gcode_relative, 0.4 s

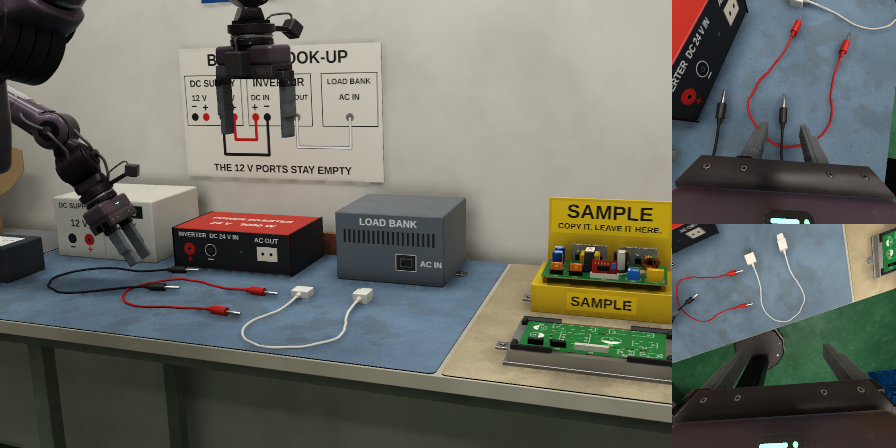R 416 -297 344, 0 0 -100, 0 -100 0, 110. L 495 102 72, 23 -45 -87, -90 -44 0, 44. Base. Camera -481 -1103 468, 78 58 -23, 59 -81 -4

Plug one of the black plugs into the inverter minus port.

T1 G91 G1 X0.3 Y-0.3 Z-0.2
T2 G91 G1 X11.3 Y-19.5 Z-33.1 A-0.1 B0.2 C1.3 S44.3
